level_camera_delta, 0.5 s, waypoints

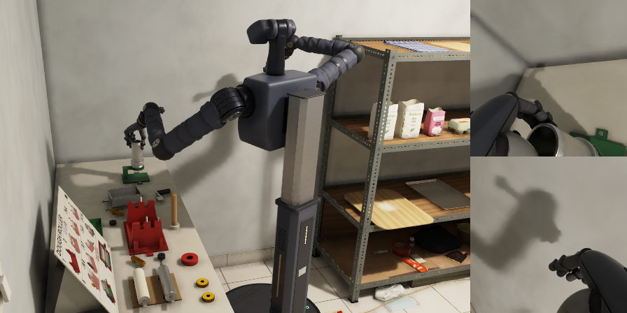R 209 514 2407, 0 100 0, -68 0 73, 96, tips 15 -12 123, 21 106 124, 4 106 125, -13 107 122, -28 104 102. L -438 791 2095, 0 100 0, 88 0 -47, 42, tips 17 -16 124, 24 -73 125, 6 -73 125, -10 -40 59, -21 -40 54. Base. Camera 961, 1 37 93, 100 -4 0

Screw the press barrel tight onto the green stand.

R500500499500500500500 L500501497500610499486t497479496i499514497m500513496r500499498l500499498 B500500500
